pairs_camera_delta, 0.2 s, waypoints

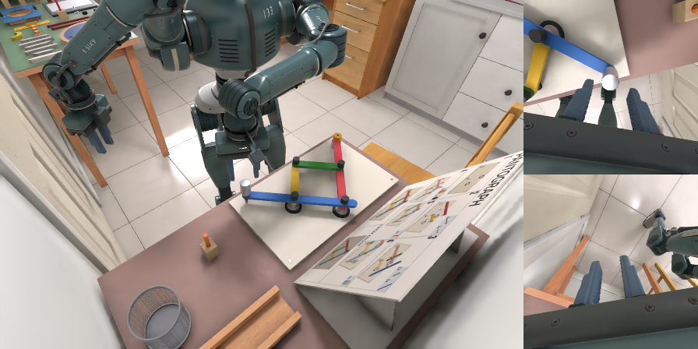R -419 -80 765, 1 67 74, 19 -73 66, 26. L -43 -2 693, 0 66 75, -99 13 -11, 47. Base. Camera 634, 0 -67 -75

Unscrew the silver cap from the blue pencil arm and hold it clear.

R: position x=+0 y=+0 z=+0 | L: position x=+0 y=+13 z=+12 rotation rx=+0.1 ry=+15.0 rz=+16.7 | base forward=+0 left=+0 turn_left=+0.0
